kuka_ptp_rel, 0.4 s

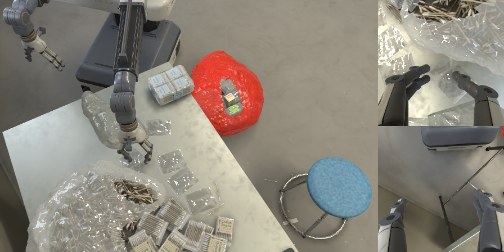R joints -5 91 13 0 -91 -85, 482 -131 578, 0 0 -100, 0 100 0, 126, tips 0 -75 146, 12 74 147, -12 74 147. L joints 15 88 253 -6 -66 91, 781 396 563, 34 19 -92, 28 -95 -10, 42, tips 0 30 145, 12 -29 146, -12 -29 146. Torso joints 306. Camera 1152 691 1597, -47 -13 -88, -27 96 0

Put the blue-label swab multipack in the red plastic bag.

L: PTP_REL {A1 3.86, A2 3.89, A3 -9.3, A4 3.08, A5 -11.39, A6 -4.13}
L: GRIP(43.9)
